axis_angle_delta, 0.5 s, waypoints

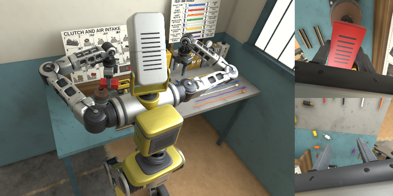R 284 -375 974, 0 0 -100, -97 -26 0, 58. L 371 39 945, 0 1 -100, 89 -45 -1, 56. Base. Camera -481 362 1696, 60 -42 -68, -49 -87 10

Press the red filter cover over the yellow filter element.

right position: 0.0 0.0 0.0; rotation: 0.99 0.15 0.01 0.1
left position: 0.7 -8.9 -1.0; rotation: -0.02 -0.02 1.00 22.4; gripper: 4.6
base: 0.0 0.0 0.0
